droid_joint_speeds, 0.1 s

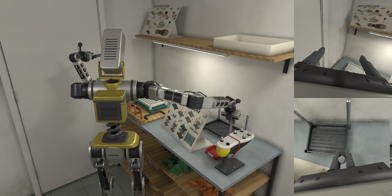R joints 91 127 -106 75 103 -46 -19, 123 -771 174, 39 -31 -86, -62 -78 0, 15. L joints 63 -2 20 124 31 -109 -18, 491 220 575, 90 -43 -7, -43 -90 -7, 110. Torso joints 481. Base. Camera -1224 -275 914, 92 5 -38, 4 -100 -3

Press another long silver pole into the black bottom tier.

[0.01, -0.02, -0.02, -0.02, 0.00, 0.01, 0.01, 1.00, 0.00, 0.00, 0.00, 0.00, 0.00, 0.00, 0.00, 0.00, 0.000, 0.000, 0.000, 0.00]
